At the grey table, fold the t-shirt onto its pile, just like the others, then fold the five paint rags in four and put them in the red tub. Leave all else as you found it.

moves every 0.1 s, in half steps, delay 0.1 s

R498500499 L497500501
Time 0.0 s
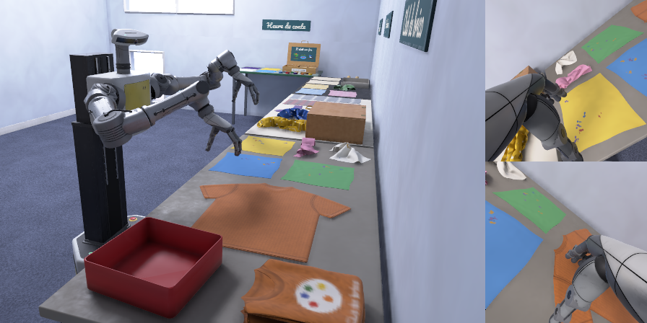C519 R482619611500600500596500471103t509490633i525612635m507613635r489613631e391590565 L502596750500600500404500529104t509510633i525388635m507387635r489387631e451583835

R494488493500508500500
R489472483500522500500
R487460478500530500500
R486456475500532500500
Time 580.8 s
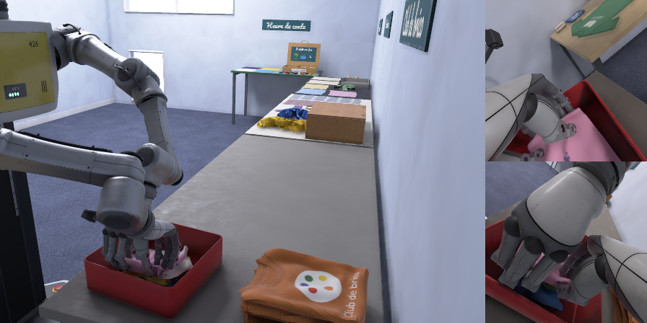C519 R452634436501600501539499592020t516533634i525569635m506569636r488570631e365550413 L432634442499600499539502592021t516468634i525431636m506431635r489431631e421545539

L497502503e494516500
R497502501 Le494520498
L499502504
R499502502
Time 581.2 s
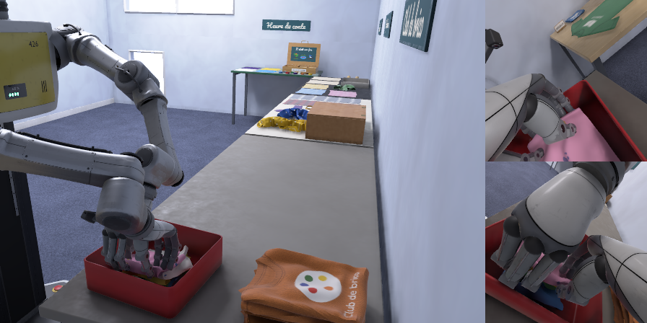C519 R452634435501600501539499592020t516533634i525569635m506569636r488570631e365550413 L432634442499600499539501592021t516468634i525431636m506431635r489431631e420547539

hold
R497500503
hold
hold
hold
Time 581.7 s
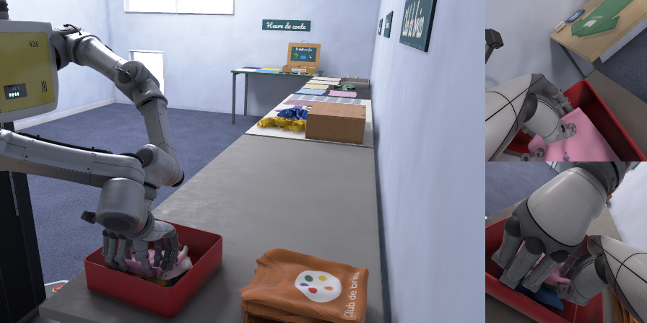C519 R452634435501600501539499592020t516533634i525569635m506569636r488570631e365550413 L432634442499600499539502592021t516468634i525431636m506431635r489431631e420547539

R496498499 L496498499
R496496494 L493496495e487516489
R495496492 L492496493e485520488
R493496491 L494496493e485518488
R493496491 L492496493
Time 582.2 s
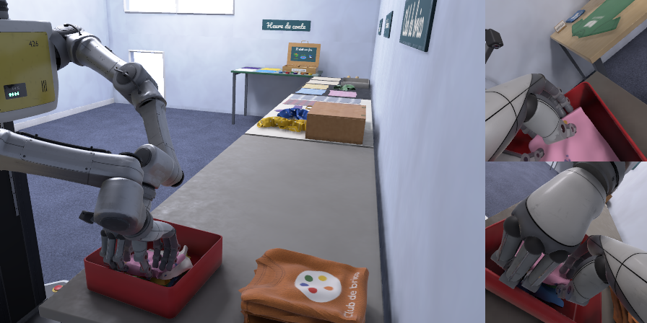C519 R452634434501600501539499592020t516533634i525569635m506569636r488570631e364550412 L432634441499600499539502592020t516468634i525431636m506432635r489431631e419549538

R495492492 L494494493
R495486496 L495486496
R496478499 L496476500
R497474501e505480498 L497472503
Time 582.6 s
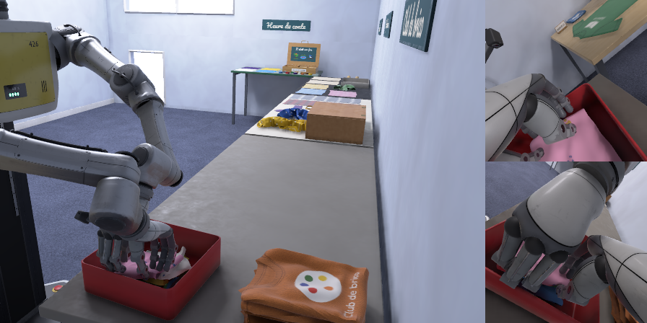C519 R451632432501600501539499592020t516533634i525569635m506569636r488570631e363549411 L431632439499600499539502592020t516468634i525431636m506432635r489431631e418549537

R499470504 L498472506
R503462514499498502500 L503462516e520474514
R509452527 L507452526
R511448534500498500500 L513448535500498500500
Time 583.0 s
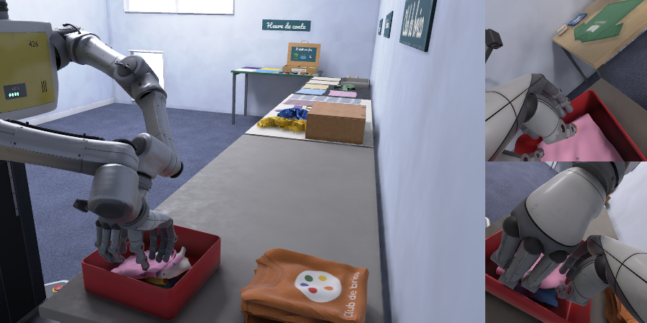C519 R451624433500600501539499592020t516533634i525569635m506569636r488570631e363543410 L431624440500600498539502592020t516468634i525431636m506431635r489431631e424539541

R510450536 L510450536
R511458538500498500500 L511458538
R513468544 L514468542502498501500
R516474547500498500500e524486516 L515472544
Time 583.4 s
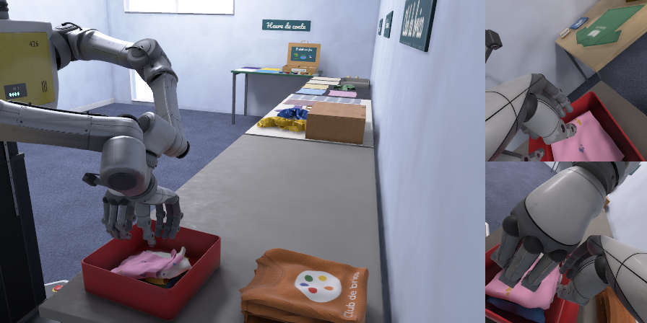C519 R454614441501600501537499593020t516533634i525569635m506569636r488570631e365538410 L434614447500600498538501593020t516468634i525431636m506431635r489431631e431528549

R516474547500498500500e524484516 L516474547
R516472547e526486516 L516474547499498502500
R513476544500498500500e526490516 L513476544
R508482529 L507484526
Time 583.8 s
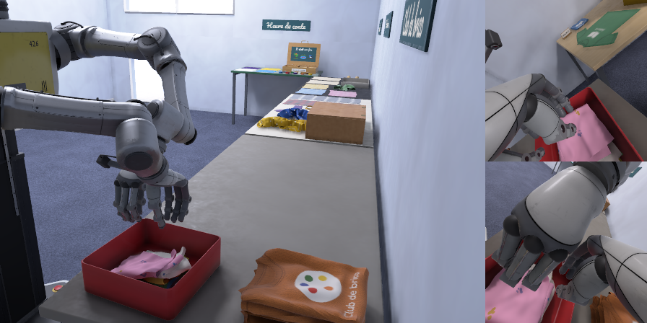C519 R458608450500600501536499593020t516533634i525569635m506569636r488570631e369535413 L438608457500600498536502593020t516468634i525431636m506431635r489431631e436521558

L500494511
hold
L497502501
hold
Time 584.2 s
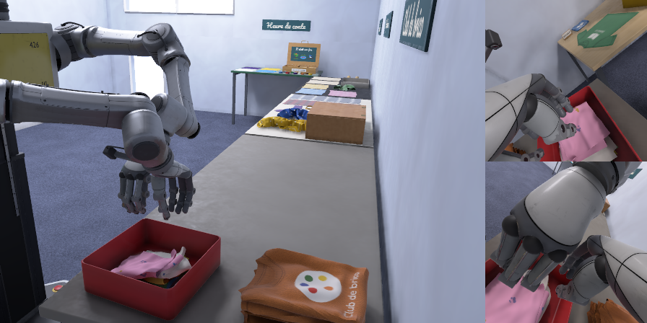C519 R459607452500600501536499593020t516533634i525569635m506569636r488570631e369534413 L438607458499600499536502593020t516468634i525431636m506431635r489431631e436521559

hold
R500500506 L500500504
L500502504
hold
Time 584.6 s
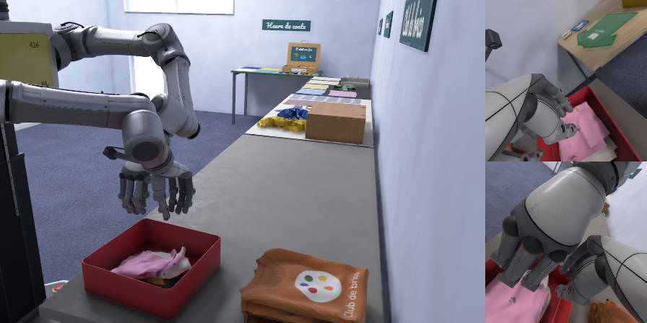C519 R459607453500600501536499593020t516533634i525569635m506569636r488570631e369534413 L438607459499600499536502593020t516468634i525431636m506431635r489431631e436521559

hold
hold
R491494512500508500500t499496500i500504500m500504500r500504500 L504494534500490500500t499503500i500497500m500496500r500496500
R486486520500516500500t499493500i500507500m500508500r500507500 L509488566501478498500t499507500i500493500m500493500r500492500
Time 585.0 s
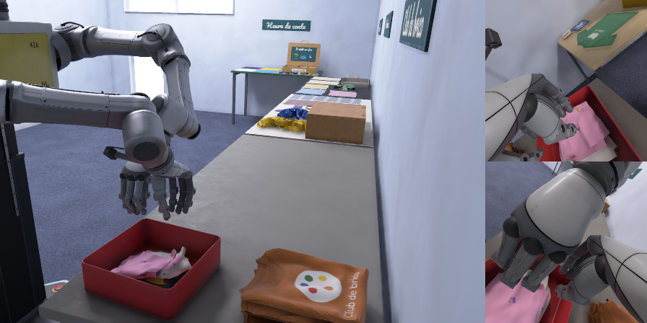C519 R459607453500600501537499593020t516533634i525569635m506569636r488570631e369534413 L438607459499600499535501594021t516468634i525431636m506431635r489431631e436521559

R483482523500520500500t498490500i500510500m500510500r500510500 L512484582501474498500t498510500i500490500m500490500r500490500
R483482523500522500500t498489500i500510500m500510500r500510500 L512486582500474500500t498511500i500489500m500490500r500490500
R485484522500522500500t498489500i500511500m500510500r500510500 L513488580502474501500t498511500i500490500m500489500r500490500
R487486518498520499500t498489500i500511500m500511500r500510500 L511488577502474501500t498510500i500490500m500490500r500489500
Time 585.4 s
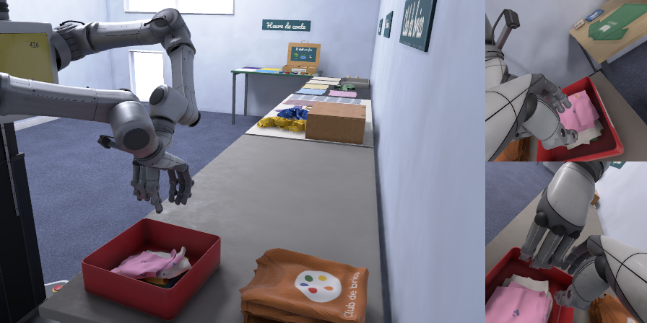C519 R455603458500600501552499585048t513519634i525583635m506583636r488583631e364529409 L442603478500600499514501599048t513481634i525417636m506417635r489417631e440507575

R485486518498520499500t498490500i500511500m500511500r500511500 L511488577502474501500t498510500i500490500m500489500r500489500
R483484521500520500500t498490500i500510500m500511500r500511500 L513488578502476501500t498510500i500489500m500490500r500489500
R483484523500520500500t499491500i500508500m500509500r501509500e495470496 L513486578502476501500t499509500i500491500m500491500r500491500e498478527
R483486521500520500500i500505500 L511488577502474501500r500495500e494454545
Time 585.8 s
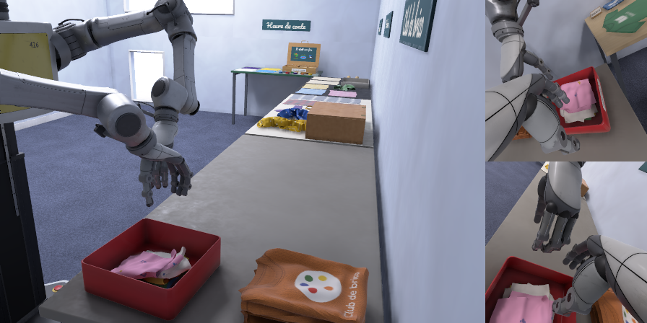C519 R453600461500600500563500578071t511507634i525595635m506595636r488596632e362525407 L444601492500600500497500600071t511493634i525405636m506405635r489404631e440499584

R481490523500524500500r500502500 L512492575500470500500
R475498527500528500500 L512498571500466500500
R472500530500530500500 L512498564500464500500
R470504529500532500500 L512500564503464499500
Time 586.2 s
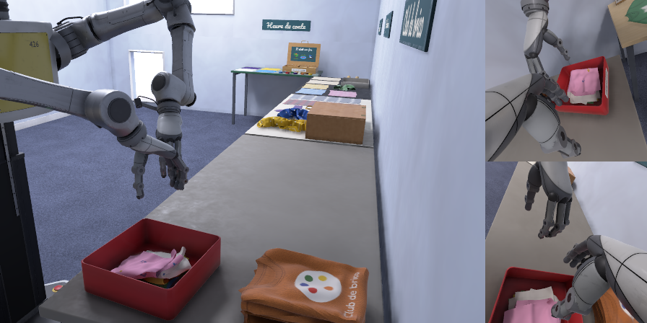C519 R448598466500600500576501565079t511503634i525598635m506599636r488599632e359520405 L447599507500600499474501596079t511497634i525402636m506401635r489401631e439489593

R472502528500532500500 L512500564503464499500
R472502528501530498500 L510500564502464501500
R472502528501530498500 L510500564500464500500e492482531
R474502529500530500500 L511500566501466498500e496494544
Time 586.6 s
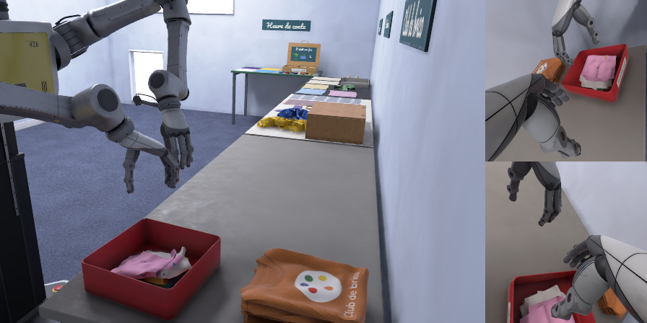C519 R443598471500600500589500545079t511503634i525598635m506599636r488599632e355526403 L450599521500600499449500586079t511497634i525402636m506401635r489401631e436482597

R473502531500530500500 L511502566503466499500e499498549
R473502531500530500500 L511502566502464501500e498504551
R472504528500532500500 L510502564500464500500e498510555
R472502528500530500500 L510500564501464498500e497514559
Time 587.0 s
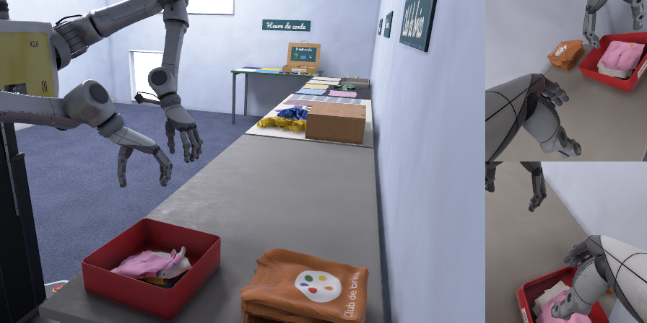C519 R436598478500600500598500520079t511503634i525598635m506599636r488599632e355534404 L452599536500600499425500567079t511497634i525402636m506401635r489401631e435483612

R472502528500530500500 L510500564501464498500e497520563
R472502528499530502500 L510502564500464500500e495524564
R473502526499530502500 L512500564502464501500e492526566
R476502525498528499500 L511500560502468501500e491528563
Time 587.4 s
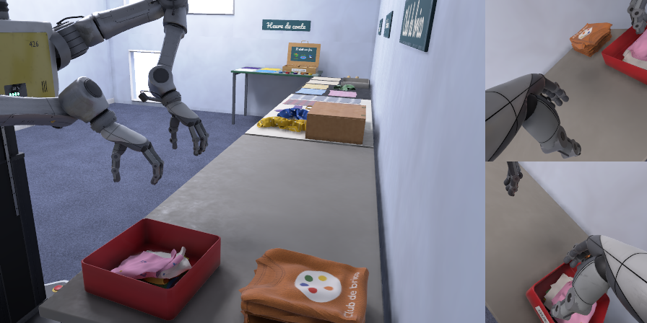C519 R431598483500600501600500497079t511503634i525598635m506599636r488599632e359539407 L455598550500600500410500544079t511497634i525402636m506401635r489401631e434488627

R484502515498518499500 L505502538500480500500
R493502506
hold
hold
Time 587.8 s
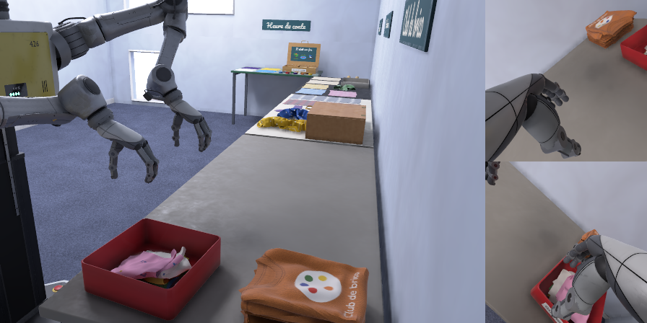C519 R429598485501600500599499489079t511503634i525598635m506599636r488599632e362541408 L456598555500600499407500536079t511497634i525402636m506401635r489401631e433491632

hold
hold
R496502500 L496500499
hold
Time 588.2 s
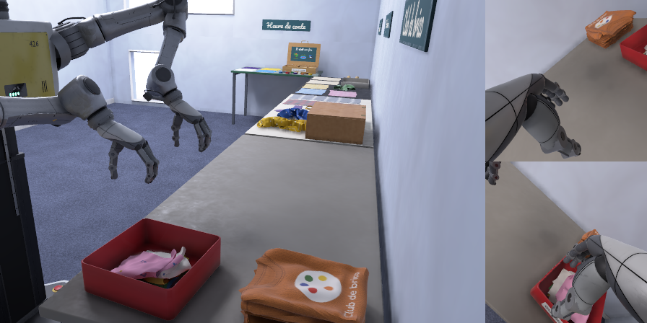C519 R429598485500600500599500489079t511503634i525598635m506599636r488599632e362541408 L456598555500600500407500536079t511497634i525402636m506401635r489401631e433491632

L497500497
hold
hold
hold
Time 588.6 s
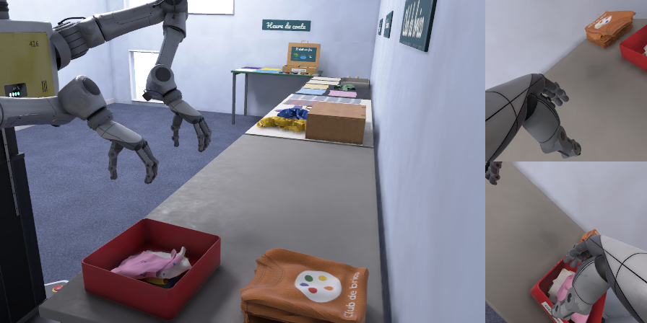C519 R429598485500600500599500489079t511503634i525598635m506599636r488599632e362541408 L456598554500600500407500536079t511497634i525402636m506401635r489401631e433491631

hold
hold
hold
hold
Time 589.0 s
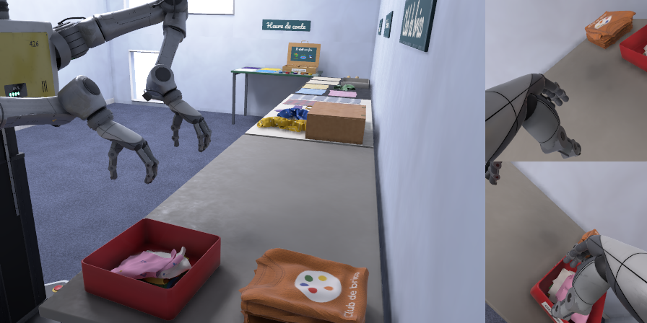C519 R429598485500600500599500489079t511503634i525598635m506599636r488599632e362541408 L456598554500600500407500536079t511497634i525402636m506401635r489401631e433491631

hold
hold
hold
hold
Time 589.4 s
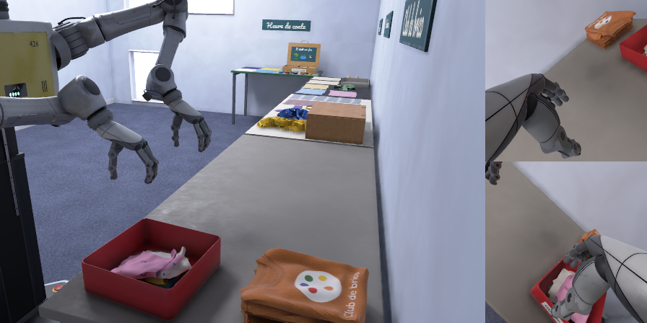C519 R429598485500600500599500489079t511503634i525598635m506599636r488599632e362541408 L456598554500600500407500536079t511497634i525402636m506401635r489401631e433491631

done
